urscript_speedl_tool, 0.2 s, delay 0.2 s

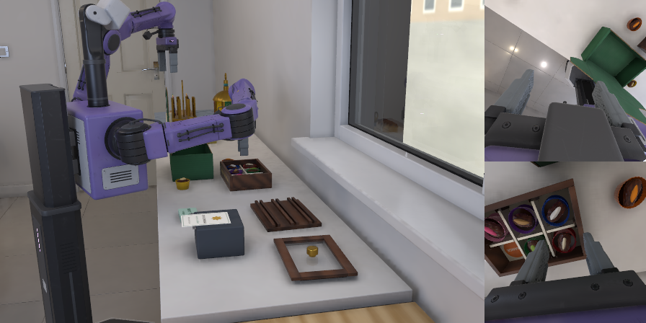R -6 414 1743, 0 100 0, -12 0 99, 55. L -298 139 2015, 0 100 0, 54 0 -84, 94. Base. Camera 509, -1 25 97, 100 2 0

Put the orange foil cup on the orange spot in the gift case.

speedl(in_tool([0.093, 0.177, 0.046, 0.02, 0.01, 0.28]), a=5) # right
rq_move(107) # right
speedl(in_tool([0.000, 0.000, 0.000, 0.00, 0.00, 0.00]), a=5) # left
rq_move(0) # left
set_base([0.000, 0.000, 0.00])
